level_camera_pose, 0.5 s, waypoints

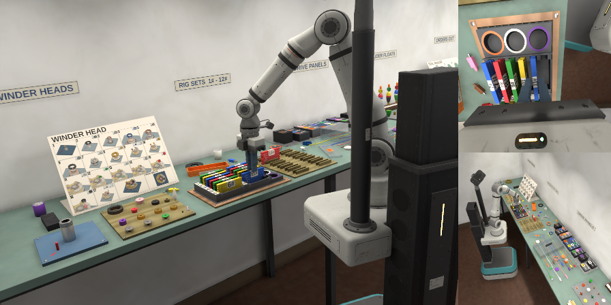R 47 442 1266, -1 100 0, 57 0 -82, 14. Base. Camera 509, -2 28 96, 100 8 0
R512610567499600500557500418014 B500500500

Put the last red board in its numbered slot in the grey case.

R520605590499600500556500417021
